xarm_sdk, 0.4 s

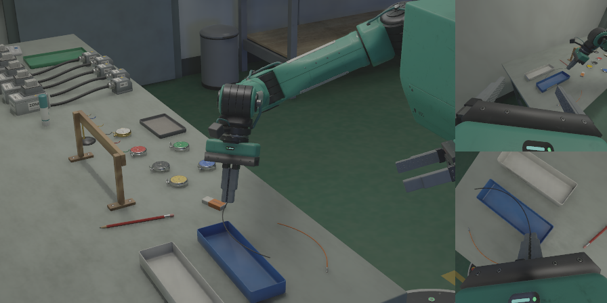R 666 -25 911, 26 31 -91, 77 -64 0, 3. L 484 342 1098, 85 -41 -32, -49 -85 -21, 110. Camera 1192 1245 1685, -34 -83 -44, -92 39 -2
right.set_servo_cartesian([666.1, -24.7, 911.3, 179.7, -23.8, 50.4])
right.set_gripper_position(20)
left.set_servo_cartesian([484.3, 342.0, 1098.1, -146.4, -67.3, -61.3])
left.set_gripper_position(850)

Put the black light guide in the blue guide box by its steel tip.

right.set_servo_cartesian([667.5, -24.1, 904.4, 179.6, -23.8, 51.3])
right.set_gripper_position(0)
left.set_servo_cartesian([484.3, 342.1, 1097.9, -146.2, -67.3, -61.5])
